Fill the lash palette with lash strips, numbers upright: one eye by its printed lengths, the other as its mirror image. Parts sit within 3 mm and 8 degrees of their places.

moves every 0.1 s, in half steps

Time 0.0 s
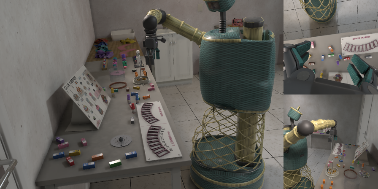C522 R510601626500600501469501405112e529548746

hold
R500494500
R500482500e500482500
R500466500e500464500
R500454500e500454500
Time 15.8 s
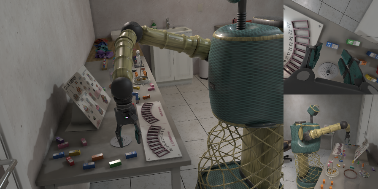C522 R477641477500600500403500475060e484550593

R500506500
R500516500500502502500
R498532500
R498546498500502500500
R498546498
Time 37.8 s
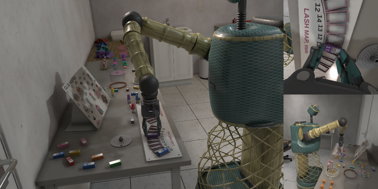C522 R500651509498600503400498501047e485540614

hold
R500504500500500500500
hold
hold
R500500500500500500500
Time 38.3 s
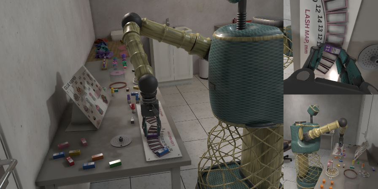C522 R500651509499600499400499501047e484541617

hold
hold
hold
R500500500500500500510
R500502500500500500509
hold
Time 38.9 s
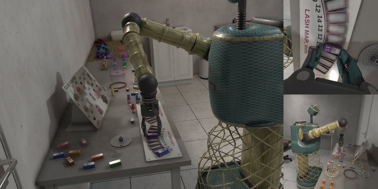C522 R500652509500600499400500501056e484541617

R500502500
hold
hold
R500498500
R498490500502498500500
R494480499502494500505
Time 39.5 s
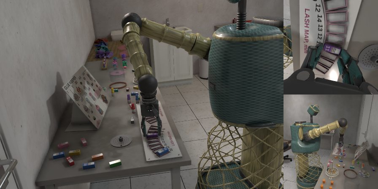C522 R500651509500600500400500500056e484541617

R472466497500480500500
R445456498500462502500
R419468497500444502500
R401486494500432500500
R391500494500426500500
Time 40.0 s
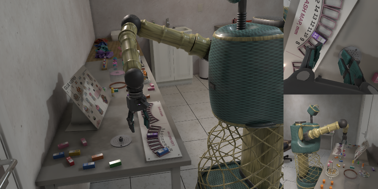C522 R483643508500600500408500460061e482545623

R391502494500424502500
R391500494500422502500
R391502494500422502500e480564500
R391502494500424502500e481564494
R391502494500424502500e488548485
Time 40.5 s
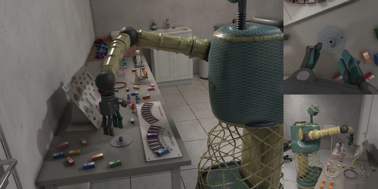C522 R453643506501600500458501409061e477562623

R390500492498424504500
R392500491498424504500
R391502496500424502500
R401504494500430502500
R417506493500442504500
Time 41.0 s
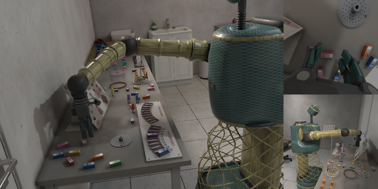C522 R424643505501600500527500404061e475572614

R443512494500458504500
R470518497500478504500
R490516497500492502500
R498508498
R500504498
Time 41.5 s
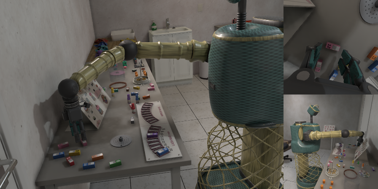C522 R416646504501600500546500411061e475576609

hold
R500500500
hold
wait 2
R502506500
R502514498
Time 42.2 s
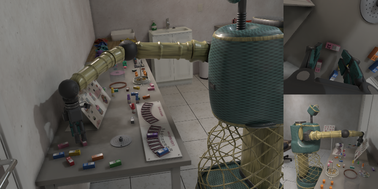C522 R416648504500600500546500411061e474577609

R502524498
R502528500
R502522500
R502512500
hold
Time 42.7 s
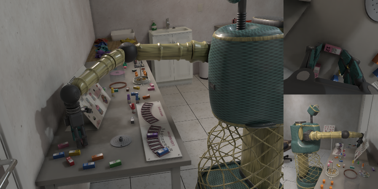C522 R416653504500600500546500411061e474579609

hold
R500498500500498500482
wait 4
R500500500
hold
hold
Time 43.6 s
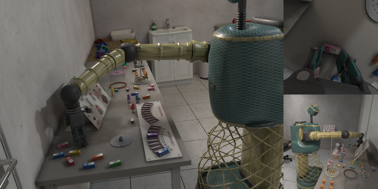C522 R416653504500600500547500412047e474579609

R502490498500502500500
R508480497500504502500
R527462493500514502500
R549450487500524502500
R576460480502538504500
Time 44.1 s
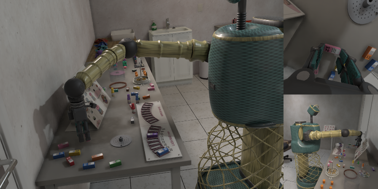C522 R424644502498600501534501406047e475574611

R600480473505550506500
R613492468505556506500
R617496467503558506500
R617500469503560506500
R619500467503560506500
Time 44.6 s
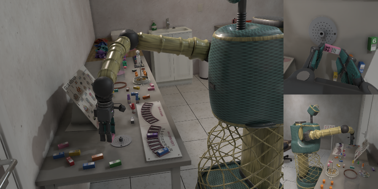C522 R454643494492599506479505402047e477562608

R619498467501560508500
R619500467501560510500
R619498467499560510500
R617498467499558510500
R615498470499558510500
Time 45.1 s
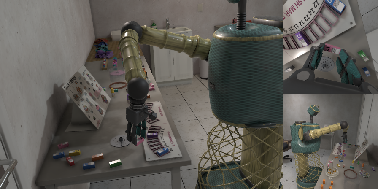C522 R487643485486598512431499428047e484550595

R609500470497556510500
R590506474497546508500
R567510483499534506500
R537514490498520504500
R516514496
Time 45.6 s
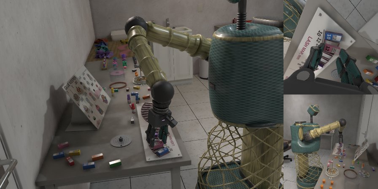C522 R505646480483597515412492454047e491543582

R504510500500502500500
R500506500
R502502498
hold
hold
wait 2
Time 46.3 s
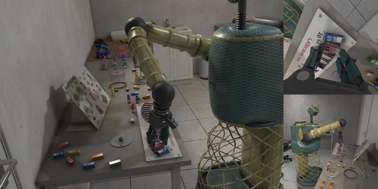C522 R506647480483597515411492455047e491544581

R502500498
R504502496
R502506498
R502508500
hold
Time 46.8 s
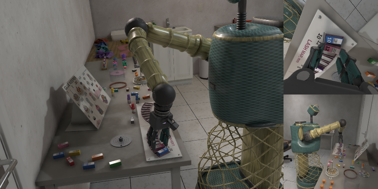C522 R506648480483597515411492455047e491545580

R504502498
R506502497
R506502497500500498500
R508502497
R506504497498500496500
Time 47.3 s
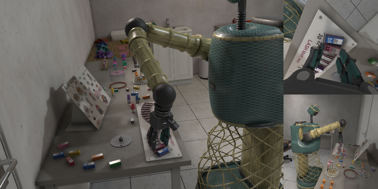C522 R507648480483597516411492454047e491545579

R504508500493500493500
R500510502489500487500
R498512502486500483500
R498512502486500483500
R498512502487500487500
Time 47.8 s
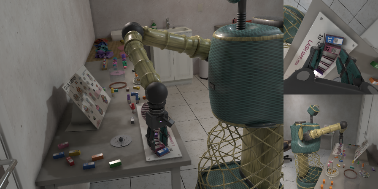C522 R506649480496600505411498455047e485550588

R498512502487500489500
R498512502493500493500
hold
hold
R500502500504500502500
